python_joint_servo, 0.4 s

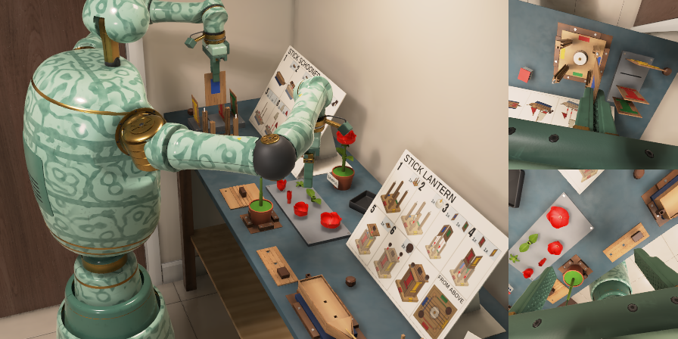R joints 117 61 -101 109 -117 113 -135, 460 -312 234, 0 0 -100, -58 -82 0, 110. L joints 115 55 -99 98 -117 113 -3, 502 306 241, 0 0 -100, 14 99 0, 3. Torso joints 299. Base. Camera -393 -1575 1143, 41 75 -51, 88 -48 0
right.servo_j([2.037, 1.073, -1.756, 1.903, -2.047, 1.967, -2.351])
right.gripper.move(0.110)
left.servo_j([2.005, 0.962, -1.728, 1.719, -2.050, 1.974, -0.044])
left.gripper.move(0.003)
torso.move(0.299)
base.move(0.000, 0.000, 0.000)

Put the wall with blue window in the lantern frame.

left.servo_j([1.969, 0.973, -1.727, 1.734, -2.057, 1.937, -0.020])
left.gripper.move(0.000)
base.move(0.000, 0.000, -0.001)
